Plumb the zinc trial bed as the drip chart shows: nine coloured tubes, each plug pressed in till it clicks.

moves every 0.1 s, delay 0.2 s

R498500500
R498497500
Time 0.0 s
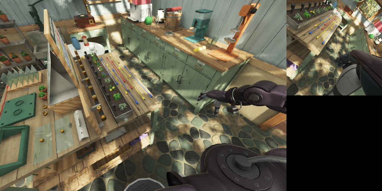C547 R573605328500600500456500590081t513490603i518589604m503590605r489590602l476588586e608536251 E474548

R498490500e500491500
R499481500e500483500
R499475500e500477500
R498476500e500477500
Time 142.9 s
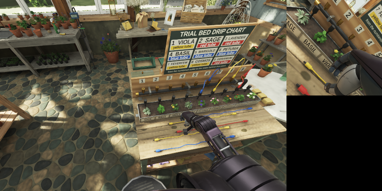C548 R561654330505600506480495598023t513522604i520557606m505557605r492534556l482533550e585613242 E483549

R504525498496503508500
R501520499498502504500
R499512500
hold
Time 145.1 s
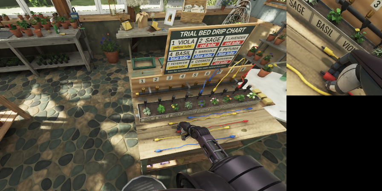C548 R560680328489599499484500599012t513527605i520551606m505552606r492534556l482533550e580617244 E483549

Rt502517494i499492497m500494497l501500498
Rt502518493i498491496m499493497r500500497
Rt502518493i498490496m499492497l501500498
Ri498489496m499491497r500500498l501500498
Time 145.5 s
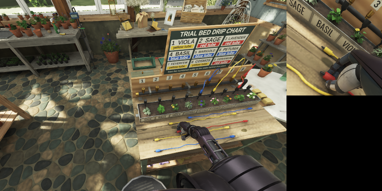C548 R560680328489599498484500599010t513528605i520550606m506551605r492534555l482533550e580617244 E483549

Rr500500498
Rr500500498l500500498
hold
R499497498500500499500r500500498l500500498
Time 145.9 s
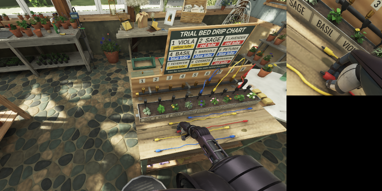C548 R560680328489599498484500599009t513528604i521550606m505551605r492534552l483533547e580617244 E483549

R498489498500499498500
R494479499502498497500t502515495i498491497m500493497r500501498l500501498
R490471499504497495500t502513496i498492497m500494497
R483466499506496492500
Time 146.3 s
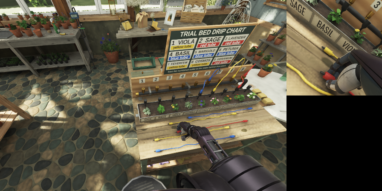C548 R560679327490600498484500599009t513528604i521549606m505550606r492533550l482533545e580617243 E483549

R477464498508495488500r500501499l500501499
R471465499509494486500t502515495
R467468500510493485500t502517494i498491497m500493497
R464472501510492485500t502518493i498490496m500492496r499501499l500501500
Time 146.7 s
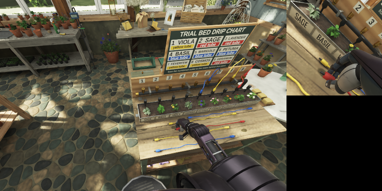C548 R554666327501600506478494597009t513528605i520549606m505550605r492535548l482534543e579617239 E483549

R462476501511492484500t502513496i498492498m500494498
R461480502511492484500
R460482503511492485500
R460484503510493485500i499492497m499494497
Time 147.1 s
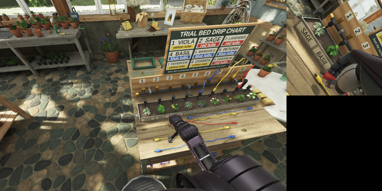C548 R542655328520596521467487593009t513528605i520550606m506550605r491536547l482535543e571622238 E483549

R460486504510493485500
R461487505511492484500
R462489506511492484500
R464490507511492485500e485505516
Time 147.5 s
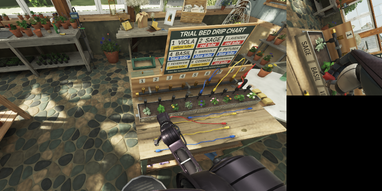C548 R529648329535587535456482588009t513528605i520549606m505550605r491536547l482535543e559627240 E483549

R465491509511492485500e489503520
R469492511511492485500e492502523
R470493513511493485500e491501524
R473494515510493485500e494500526
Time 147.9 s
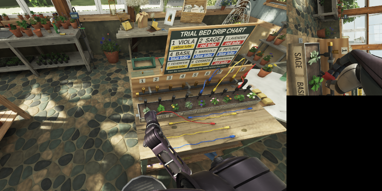C548 R514643333548569554441481578009t513528605i520549606m505550605r491536547l482535543e552629245 E483549

R476495517511492484500e493499525
R480497520510492484500
R483498523511492485500
R487498527511492485500
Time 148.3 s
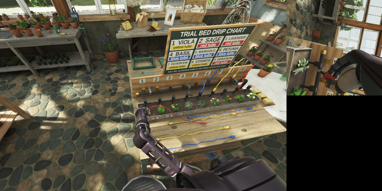C548 R503640339555549567430483569009t513528605i520549606m505550605r491536547l482535543e549630254 E483549

R491500531510492485500t502515495i498492497e496497521
R498503537509493486500t502516495i498491497m500493497
R506506543508494489500t502518494i498490497
R511509544506496492500i498489496m500492496
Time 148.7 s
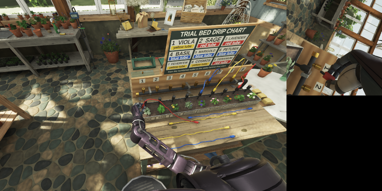C548 R498638350556526579420490559009t513528605i520550606m505550605r491536547l482535543e546629263 E483549

R512511539503497496500
R510512528
R506511516500499499500
R502509507
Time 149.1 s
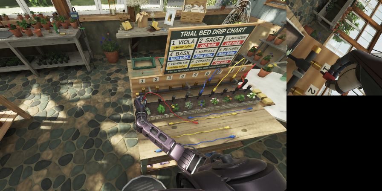C548 R501641367553512584416495554009t513528605i520549606m506550605r491536547l482535543e546626273 E483549

hold
hold
hold
hold
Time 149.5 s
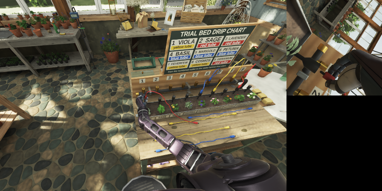C548 R503645372552512584415496553009t513528605i520549606m506550605r491536547l482535543e546625276 E483549

hold
hold
R499499498
hold
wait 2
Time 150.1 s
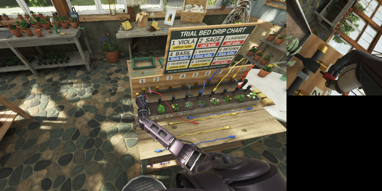C548 R503645372552512584415496553009t513528605i520549606m506550605r491536547l482535543e546625276 E483549

R498502499500500499500
R497505499500501498500
R497506499500501498500
R498506499
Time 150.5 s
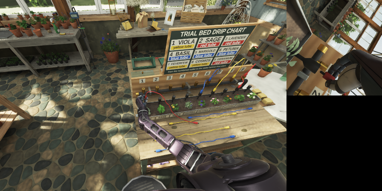C548 R503645371553512584415496553009t513528605i520549606m506550605r491536547l482535543e546625276 E483549

R499506499
R499505499
R499504499
hold
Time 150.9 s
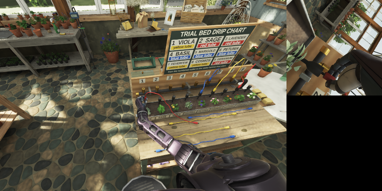C548 R502647372553511584416497554009t512528605i520549606m506550605r491536547l482535543e544625276 E483549

hold
Rt504519493i499490496m499493497
hold
R500503499t505526489i497487495m498489495
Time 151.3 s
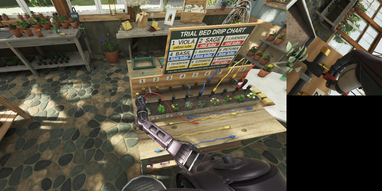C548 R502648372553511584416497554009t512528605i520549606m506550605r491536547l482535543e544625276 E483549

R500505499t505528487i497486494m499488494
R501507498t506528487i497485494
R501508498
R501509498m498487494
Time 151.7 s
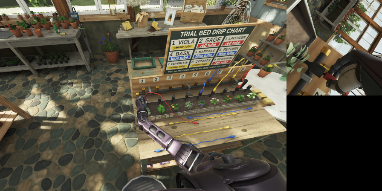C548 R502648372553511584416497554008t512529604i520549606m506550605r491536547l482535543e544625276 E483549

R501510498i497484493
R502511499
R502512499
R501512499
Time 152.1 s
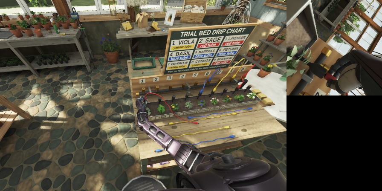C548 R502649372553510584416497554008t511529604i520550606m504550605r491536547l482535543e544625277 E483549

R501512499498500499500
R501512499t506526488i497485494
hold
hold
